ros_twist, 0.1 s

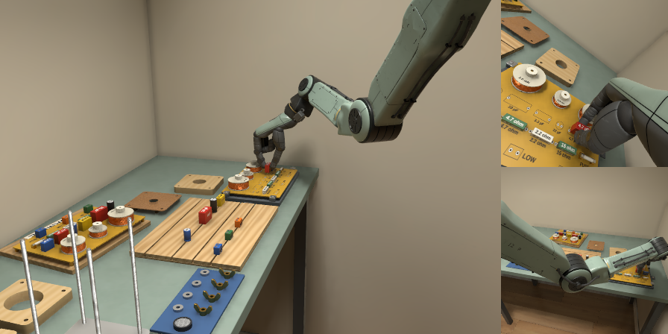R 600 -428 56, 3 0 -100, 100 4 3, 0, tips 20 43 149, 22 71 150, 8 53 76, -13 51 67. Camera 57 906 503, 39 -87 -30, -91 -41 -1

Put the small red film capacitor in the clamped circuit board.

twist: {linear: {x: -0.004, y: 0.005, z: -0.008}, angular: {x: 0.02, y: -0.04, z: -0.04}}
gripper: {position: 0.000}
thumb: {thumb_x: 0.000, thumb_y: 0.000, thumb_z: 0.000}
index: {index_x: 0.000, index_y: 0.000, index_z: 0.000}
middle: {middle_x: 0.000, middle_y: 0.000, middle_z: 0.000}
ring: {ring_x: 0.000, ring_y: 0.000, ring_z: 0.000}
